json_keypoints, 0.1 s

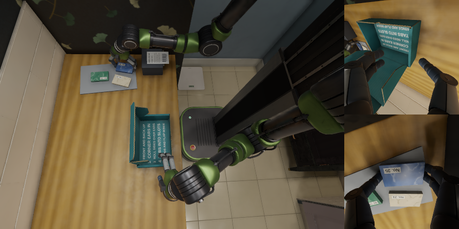R 610 -230 884, 0 0 -100, -98 18 0, 85, tips 0 -49 145, 12 53 147, -12 52 146. L 426 307 996, 27 -50 -82, 15 86 -48, 75, tips 0 47 145, 12 -45 146, -12 -45 146. Base. Camera 434 331 1675, -8 -33 -94, -100 5 7
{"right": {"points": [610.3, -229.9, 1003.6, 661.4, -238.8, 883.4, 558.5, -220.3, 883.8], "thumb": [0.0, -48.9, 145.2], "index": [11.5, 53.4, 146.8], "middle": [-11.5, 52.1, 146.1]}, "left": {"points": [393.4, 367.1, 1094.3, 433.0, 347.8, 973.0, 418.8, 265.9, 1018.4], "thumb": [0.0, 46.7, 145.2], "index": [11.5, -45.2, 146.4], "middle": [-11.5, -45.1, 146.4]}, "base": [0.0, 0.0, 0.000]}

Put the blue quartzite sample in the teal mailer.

{"right": {"points": [611.2, -230.3, 1010.3, 654.2, -237.8, 889.9, 566.0, -221.9, 890.8], "thumb": [0.0, -24.4, 143.2], "index": [11.5, 29.6, 145.9], "middle": [-11.5, 28.3, 145.2]}, "left": {"points": [394.0, 366.8, 1094.3, 433.4, 347.8, 972.8, 419.3, 265.4, 1018.5], "thumb": [0.0, 46.9, 145.2], "index": [11.5, -45.6, 146.4], "middle": [-11.5, -45.4, 146.4]}, "base": [0.1, -0.1, 0.000]}
